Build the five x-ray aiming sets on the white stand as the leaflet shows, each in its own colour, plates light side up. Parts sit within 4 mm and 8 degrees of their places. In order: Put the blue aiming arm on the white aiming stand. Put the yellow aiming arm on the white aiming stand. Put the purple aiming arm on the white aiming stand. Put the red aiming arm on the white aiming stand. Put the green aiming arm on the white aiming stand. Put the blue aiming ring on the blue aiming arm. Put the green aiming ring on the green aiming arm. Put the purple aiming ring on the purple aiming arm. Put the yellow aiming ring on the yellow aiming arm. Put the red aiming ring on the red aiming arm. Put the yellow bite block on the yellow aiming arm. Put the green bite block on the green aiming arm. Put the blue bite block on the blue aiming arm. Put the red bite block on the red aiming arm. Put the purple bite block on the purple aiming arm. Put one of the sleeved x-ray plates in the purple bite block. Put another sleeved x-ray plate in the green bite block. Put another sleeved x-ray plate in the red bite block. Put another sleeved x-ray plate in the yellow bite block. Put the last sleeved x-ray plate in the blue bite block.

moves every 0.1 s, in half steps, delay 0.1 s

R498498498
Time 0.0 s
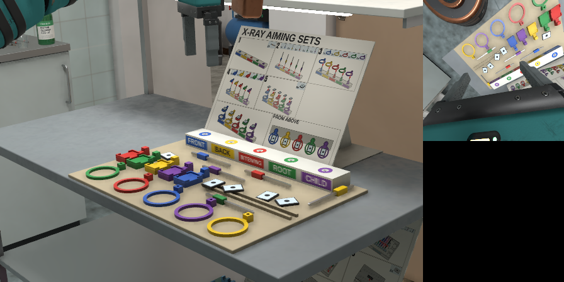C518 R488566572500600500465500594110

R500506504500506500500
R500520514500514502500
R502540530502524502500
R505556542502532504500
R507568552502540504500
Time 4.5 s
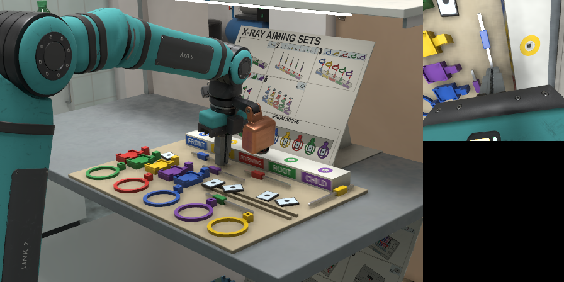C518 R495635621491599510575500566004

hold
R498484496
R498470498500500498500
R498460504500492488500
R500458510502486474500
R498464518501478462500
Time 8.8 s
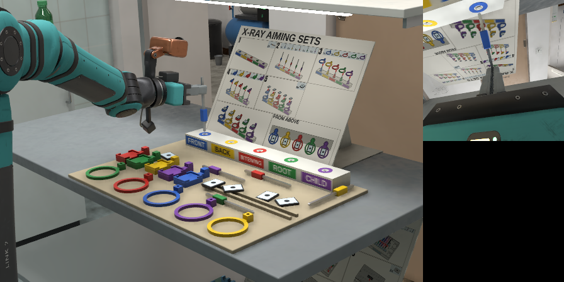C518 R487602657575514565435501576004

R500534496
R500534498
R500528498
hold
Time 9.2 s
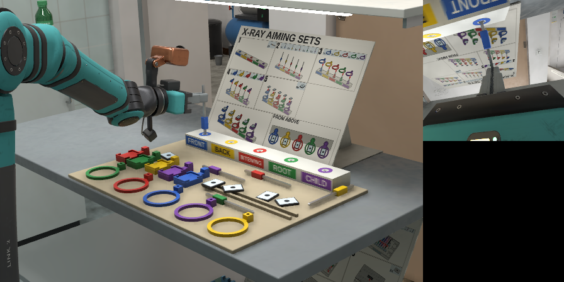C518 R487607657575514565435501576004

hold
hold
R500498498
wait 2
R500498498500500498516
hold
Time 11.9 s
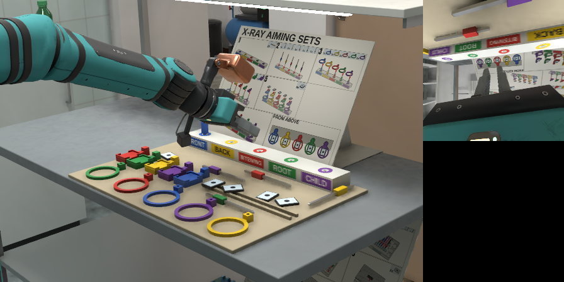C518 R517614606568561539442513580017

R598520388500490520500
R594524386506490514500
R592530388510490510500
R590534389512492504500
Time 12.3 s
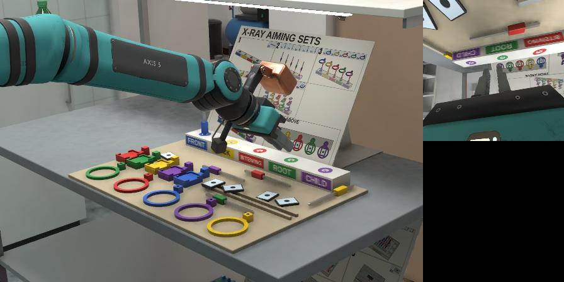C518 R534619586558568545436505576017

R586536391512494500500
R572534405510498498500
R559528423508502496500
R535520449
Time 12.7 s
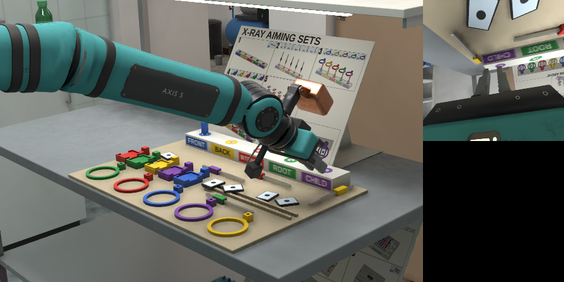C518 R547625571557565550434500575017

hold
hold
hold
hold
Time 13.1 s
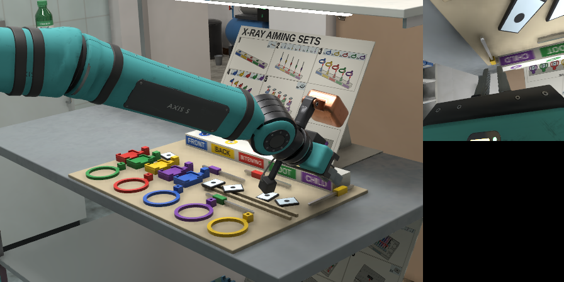C518 R549626568558564550434500576017

hold
hold
R498498500
R498498502
hold
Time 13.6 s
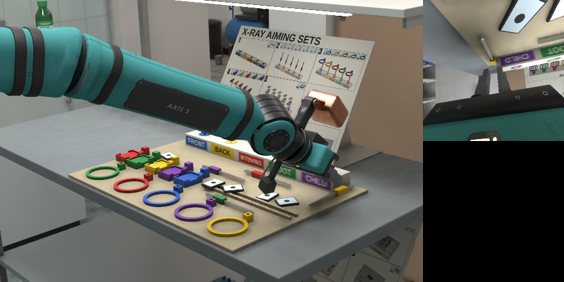C518 R549626568558565550434500576017

hold
hold
R498512498
R496526498
R496538498
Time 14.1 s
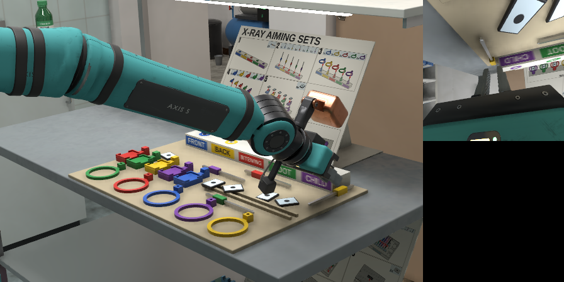C518 R549628568558565550435500576017

R498538500
R498526500
hold
hold
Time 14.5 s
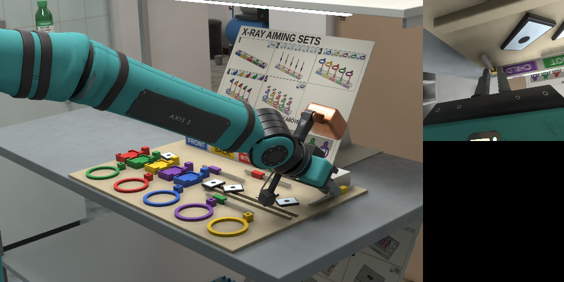C518 R549633568558564550434500576017

R498498498500500500483
hold
hold
hold
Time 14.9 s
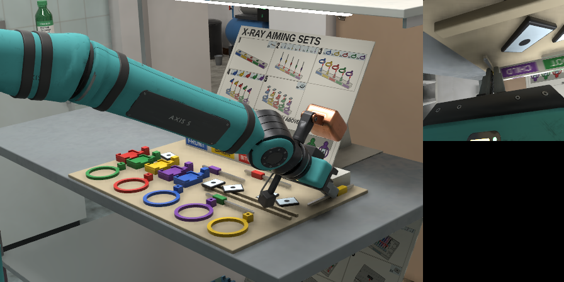C518 R549633568558565550434500576004

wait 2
R500484498
R500472498502502500500
R502458492504506508500
R502456488508510518500
R498456490512514530500
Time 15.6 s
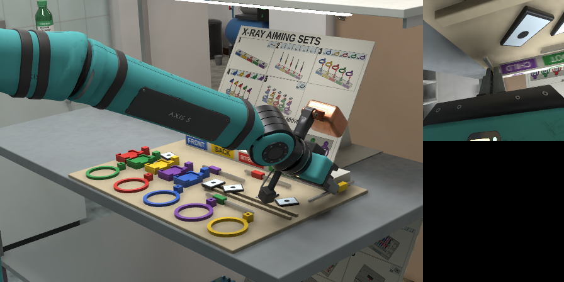C518 R549629568557565550436498577004

R490460496517518538500
R478462508517520542500
R470466516517522544500
R460468529515522546500
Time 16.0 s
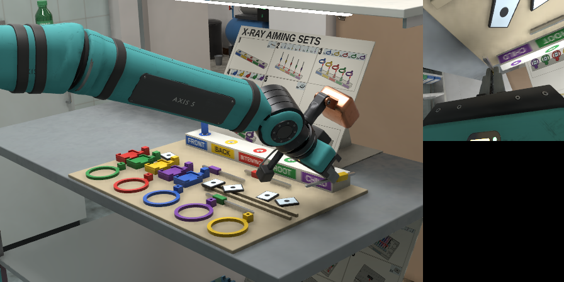C518 R547623567549571551445479581004

R455474535515522546500
R449476543513522548500
R445480549513522548500
R441480555511522548500
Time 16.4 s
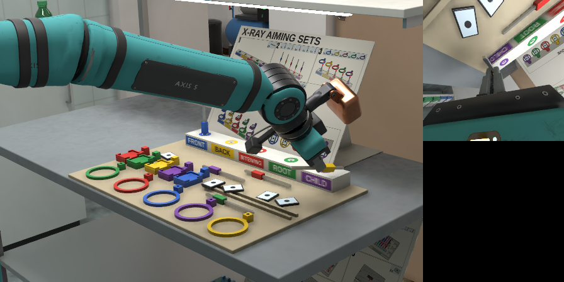C518 R540619574534579551466459585004

R439480559511522546500
R437480563511522546500
R437482563509522548500
R437482567509522548500
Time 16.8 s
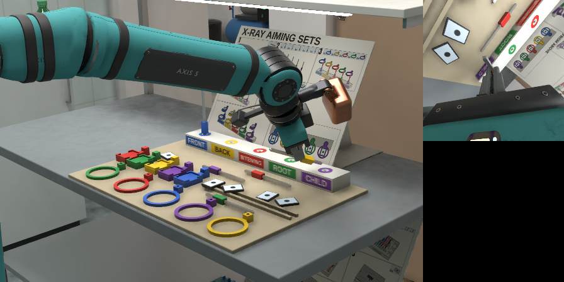C518 R530617584521582553489449585004

R437482569507522548500
R437480571507522548500
R439480573507522548500
R441482575505522548500
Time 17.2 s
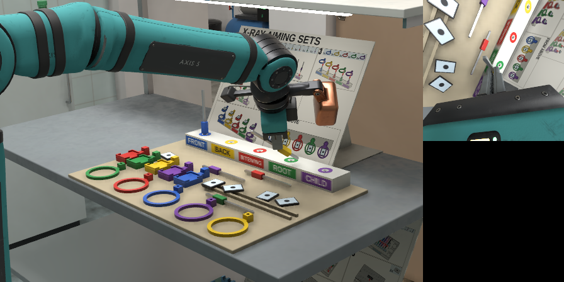C518 R522615594507584554510446583004

R443484577505520548500
R443484577503520548500
R447486579503520548500
R451484579501522550500
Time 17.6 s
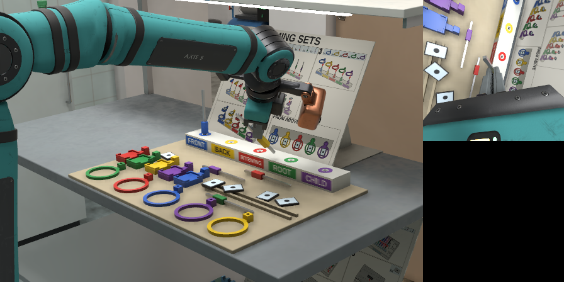C518 R512612608490582556536451579004

R453486581499522550500
R459488581497522550500
R463490581495520548500
R469492579493520546500
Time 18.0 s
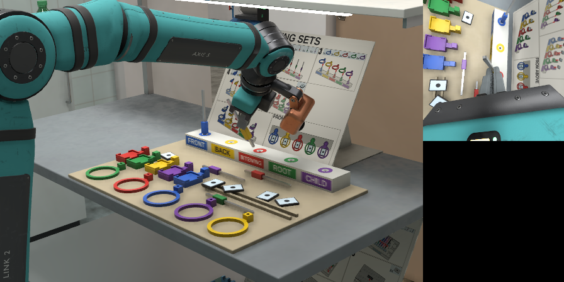C518 R506611619477579557555462574004

R473492574489520546500
R477494568483520542500
R483494562479518538500
R489492550476514530500
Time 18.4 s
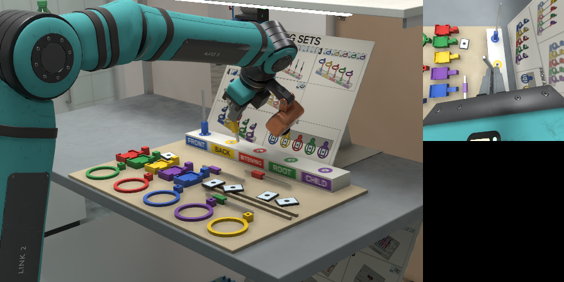C518 R502610631465576555570483569004

R491490538478510522500
R494492522
R496492508492504506500
R500496502498502502500
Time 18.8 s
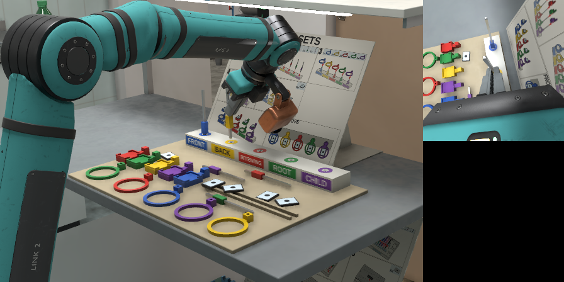C518 R501609638458577549575499566004

hold
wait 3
R498496496
R500496494
hold
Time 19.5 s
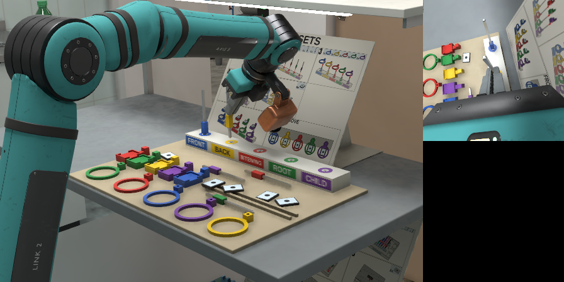C518 R501609638458577549576500565004

R500496496
hold
R498496498
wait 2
R502502500502500502500
R504508502504500504500
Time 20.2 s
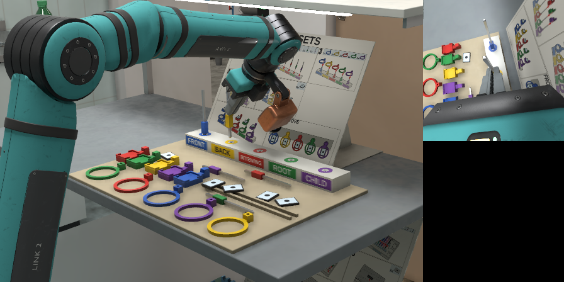C518 R501609638458577549576500565004

R506516502
R502520500
R500528498
R498534498
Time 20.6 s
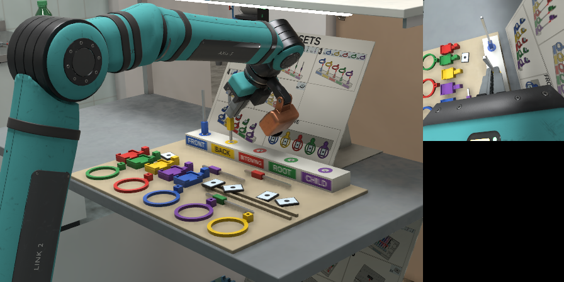C518 R502613638457575550576500565004

R500534498
R500526496
R500514496
hold
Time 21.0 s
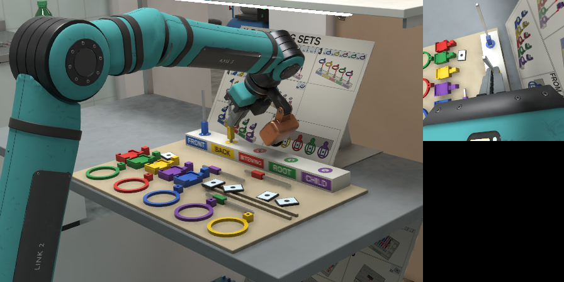C518 R502617638457575550576500565004

hold
hold
R498498498500500500516
hold
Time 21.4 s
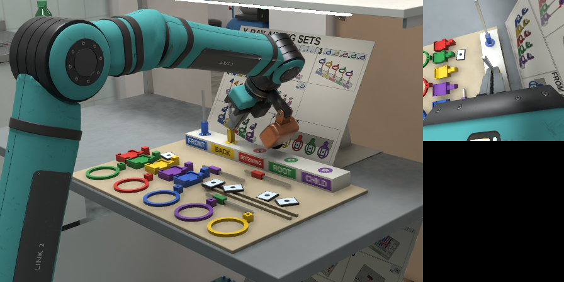C518 R502618638457575550576500565004

hold
hold
hold
hold
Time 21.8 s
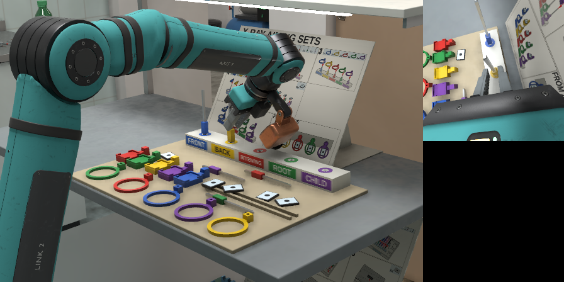C518 R502618638457575550576500565020

hold
hold
R510502478496500494500
R519508454490500488500
R517514424482500482500
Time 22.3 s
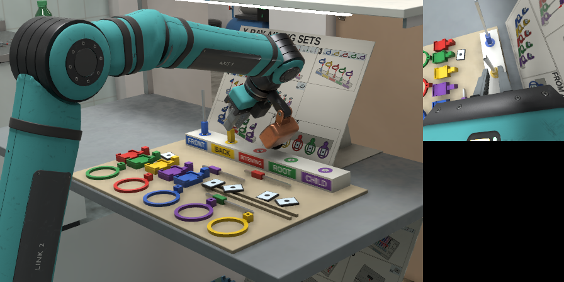C518 R503619637458576549576500565020

R506518402478500480497
R492522388476500478500
R482526378474500476500
R476526378474500476500
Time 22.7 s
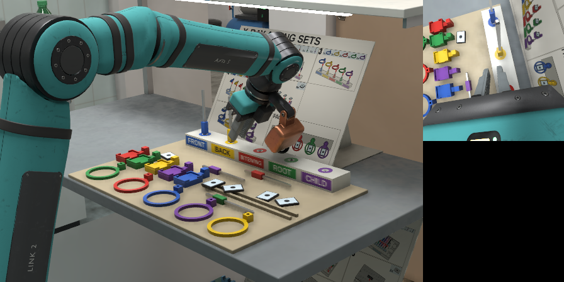C518 R504622623466585540576499565017

R472524382474500478500
R474520400478500482500
R479516418482500486500
R487510448488498490500
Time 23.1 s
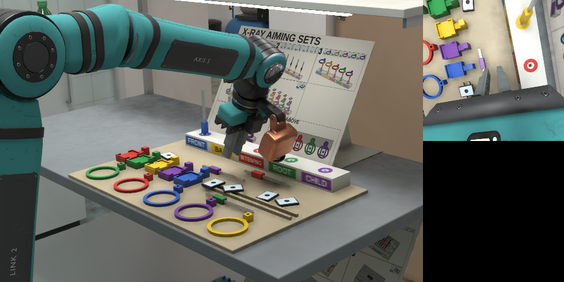C518 R499626604476593528576500565017

hold
hold
R498498496
R498498496
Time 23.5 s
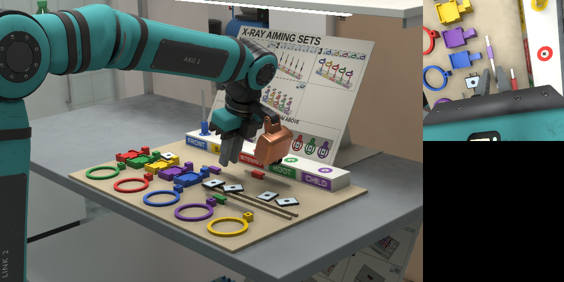C518 R499627601478595525575500566017

hold
R498506496
R498520498
R498532498
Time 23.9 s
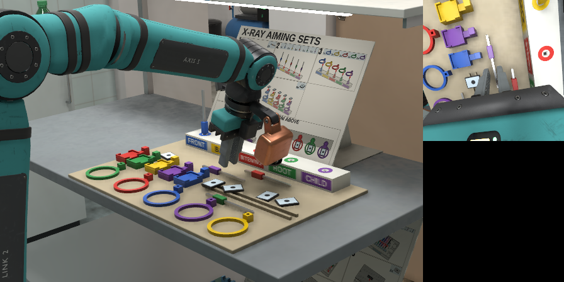C518 R498628600479595525575500566017

R498538498
R500532496
hold
hold
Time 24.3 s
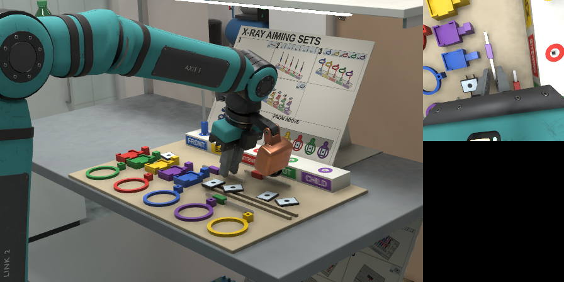C518 R499634600478594525575500566017

hold
R498498498500500500483
hold
hold
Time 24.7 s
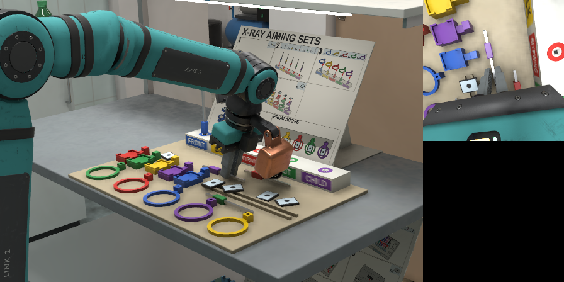C518 R498634600478595525575500566004

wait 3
R498484498
R500470496498500498500
R508458490490500494500
R518456484482498486500
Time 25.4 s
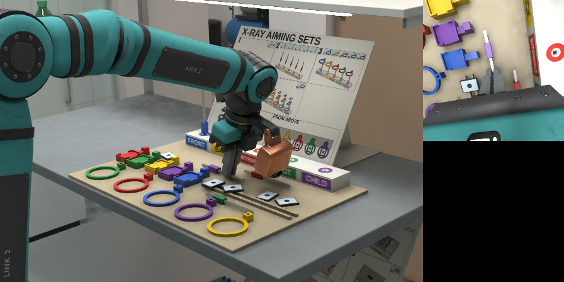C518 R499631600479595523575500566004

R528456476472496480500
R535460467464494477500
R541460461460494473500
R545464459458494471500
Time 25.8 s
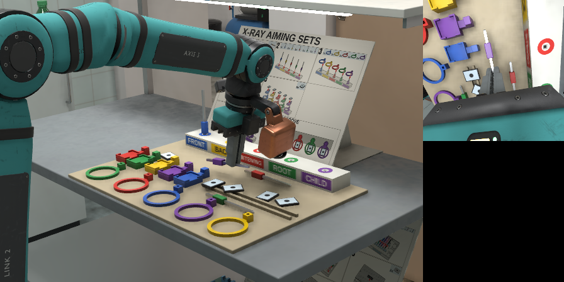C518 R503626597488599509574503567004

R547466457455494469500
R547466457455494467500
R549468457457494467500
R549470457459496465500
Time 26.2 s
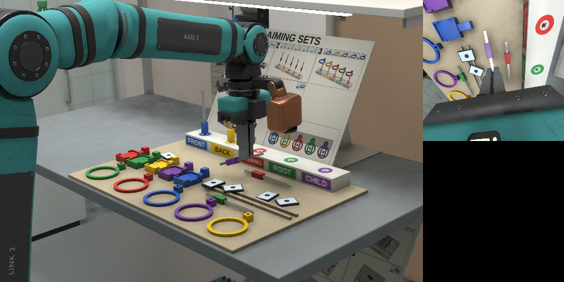C518 R511620590507598483573507568004

R549470459461496465500
R551470461461498465500
R551468465461498463500
R554466471461498463500
